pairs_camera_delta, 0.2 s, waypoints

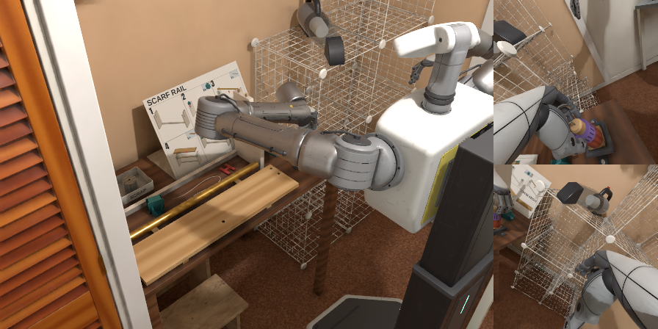R 645 -278 1710, 1 78 63, -63 -48 61, 104, tips 9 -10 133, 25 112 135, 7 113 135, -11 113 131. L 210 -100 1691, 0 79 61, -57 50 -65, 37, tips 14 -24 134, 25 -77 136, 7 -78 136, -11 -78 132. Base. Camera 1107, -1 -78 -63

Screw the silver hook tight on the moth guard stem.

R: position x=+0 y=+0 z=+0 rotation rx=+0.0 ry=+0.0 rz=-0.1 | L: position x=+0 y=-1 z=+0 rotation rx=+0.8 ry=-21.0 rz=-17.2 grip=+1 thumb thumb_x=+0 thumb_y=+0 thumb_z=+0 middle middle_x=+0 middle_y=+0 middle_z=+0 ring ring_x=+0 ring_y=+1 ring_z=+0
